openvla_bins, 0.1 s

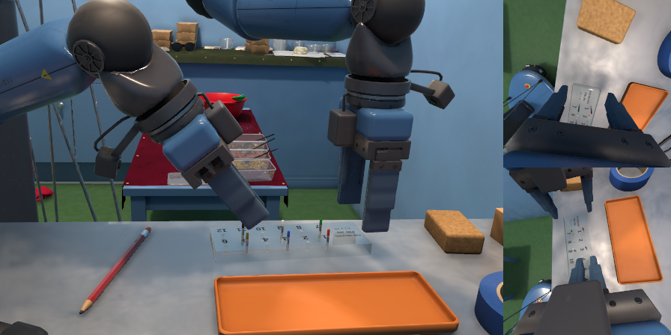R -1 45 539, 57 73 37, 18 33 -93, 13. L 130 46 584, -4 95 32, 18 32 -93, 70. Camera 276, 4 -95 -32

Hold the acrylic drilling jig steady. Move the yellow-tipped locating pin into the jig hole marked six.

128 128 128 128 128 128 36 128 128 128 128 128 128 190
